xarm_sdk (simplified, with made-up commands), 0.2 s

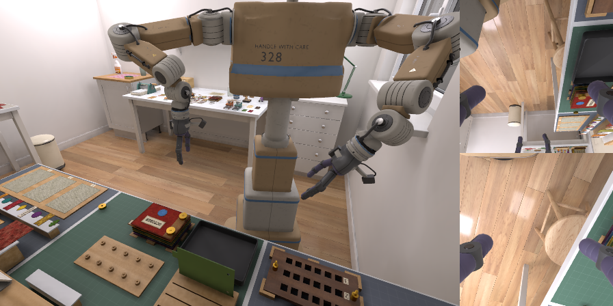R 219 -371 165, 0 0 -100, 100 -3 0, 79, tips 0 -48 146, 0 48 146. L 414 34 195, -21 -53 -82, 93 -37 0, 95, tips 0 56 146, 0 -55 147. Base. Camera 923 -167 560, -88 -4 -48, -5 100 1
right.set_servo_cartesian([219.2, -371.3, 165.0, -179.8, 0.1, 88.2])
right.set_gripper_position(535)
right.move_thumb(0.0, -48.3, 146.0)
right.move_index(0.0, 47.6, 146.5)
left.set_servo_cartesian([414.3, 34.0, 195.0, 179.8, 35.0, 67.9])
left.set_gripper_position(637)
left.move_thumb(0.0, 55.7, 146.0)
left.move_index(0.0, -55.4, 146.7)
base.move(0.0, 0.0, 0.0)

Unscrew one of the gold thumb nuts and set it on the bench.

right.set_servo_cartesian([217.9, -369.9, 165.8, -179.9, 0.1, 88.2])
right.set_gripper_position(537)
right.move_thumb(0.0, -49.1, 146.4)
right.move_index(0.0, 48.0, 145.8)
left.set_servo_cartesian([413.1, 35.3, 195.5, 179.7, 35.0, 67.8])
left.set_gripper_position(641)
left.move_thumb(0.0, 55.9, 146.0)
left.move_index(0.0, -55.8, 146.6)
base.move(34.0, -36.3, 6.6)
